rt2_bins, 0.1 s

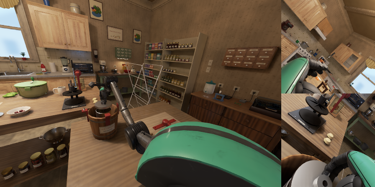R 606 -500 1072, 9 -3 -100, 91 -40 10, 26, tips 16 24 124, 24 67 125, 7 64 125, -10 43 56, -22 42 51. L 530 255 1245, 83 -54 9, -51 -82 -25, 96, tips 15 12 123, 21 -106 124, 4 -106 125, -13 -107 122, -28 -104 102. Base. Head -60 18. Camera 76 -81 1386, 45 -82 -35, -86 -50 7

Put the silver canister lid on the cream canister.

0 128 128 127 128 128 128 224 128 128 128 128 128 128 128 128 128 128 128 128 128 128 128 128 128 128 128 128 128 0 128 128 128 128 128 128 128 128 128 128 128 128 128 128 128 128 128 128 128 128
